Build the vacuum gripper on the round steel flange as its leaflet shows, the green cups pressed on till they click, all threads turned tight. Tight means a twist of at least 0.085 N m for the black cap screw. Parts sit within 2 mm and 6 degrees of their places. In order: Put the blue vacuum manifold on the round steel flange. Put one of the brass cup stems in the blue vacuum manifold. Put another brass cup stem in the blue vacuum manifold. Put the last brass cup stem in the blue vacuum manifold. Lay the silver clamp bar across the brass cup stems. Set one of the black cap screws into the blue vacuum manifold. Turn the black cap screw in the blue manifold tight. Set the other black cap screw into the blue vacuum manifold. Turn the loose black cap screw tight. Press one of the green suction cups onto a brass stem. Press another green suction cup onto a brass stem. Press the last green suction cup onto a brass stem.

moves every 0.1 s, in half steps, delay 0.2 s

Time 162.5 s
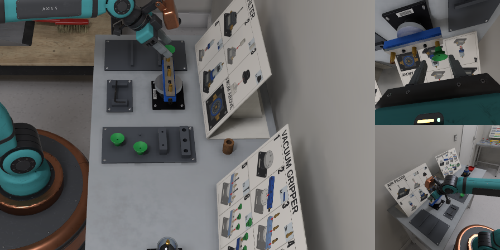C548 R509808602565576506491500600054

R467496375
R467500371
R469500371
R471502375
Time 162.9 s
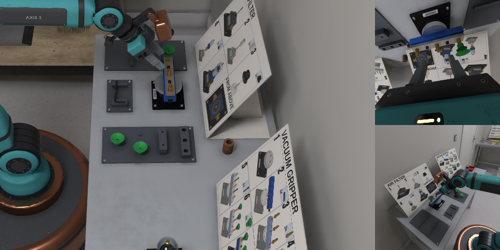C548 R504807584565576507491499600054

R471502377
R471502379
R471502379
R473504379498502500503
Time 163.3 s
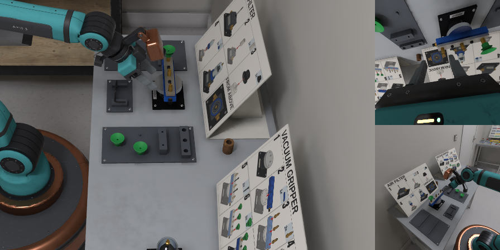C548 R500807563565575507491499600054

R474510383
R476522391
R480542412
R484560432
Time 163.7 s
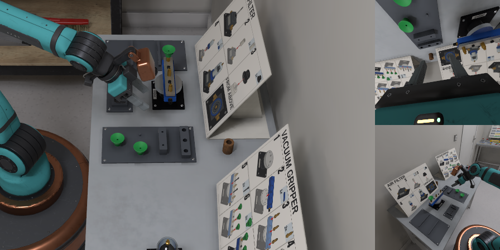C548 R495808544566575506491499600057

R488576451
R489582461
R491582467
R492574471
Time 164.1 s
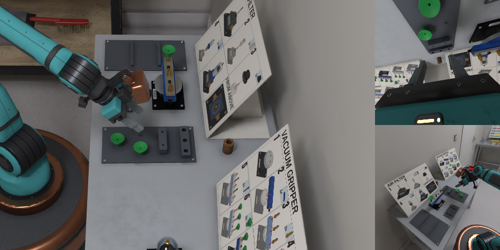C548 R493818533566575506491499600057

R494558477
R495538486
R497518492
hold
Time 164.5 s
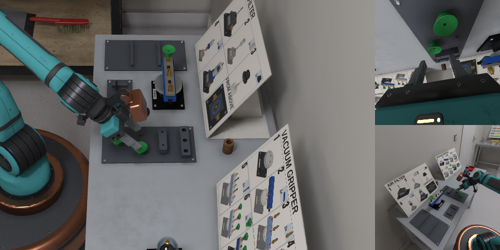C548 R492830528565575506492500600057

hold
hold
R502506500
R506514500
R512528501
